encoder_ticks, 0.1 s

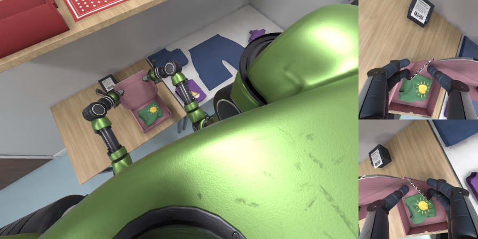R joints 4 1 115 49 -75 102, 583 -153 1044, 49 13 -86, -27 -91 -30, 36, tips 0 -27 146, 12 25 146, -12 26 147. L joints -8 1 115 40 -67 111, 581 78 1045, 50 -12 -86, 29 -91 30, 35, tips 0 27 146, 12 -26 146, -12 -24 146. Torso joints 732. Base. Camera 77 -30 1709, 26 -18 -95, -56 -83 0
2094,2064,3351,2603,1189,3210,36,0,-27,146,12,25,146,-12,26,147,1956,2062,3355,2499,1284,3315,35,0,27,146,12,-26,146,-12,-24,146,732,0,0,2048

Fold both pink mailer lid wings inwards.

2084,2057,3358,2589,1212,3235,37,0,-30,146,12,25,146,-12,21,145,1944,2058,3360,2476,1302,3347,36,0,30,146,12,-26,147,-12,-20,145,732,0,0,2048
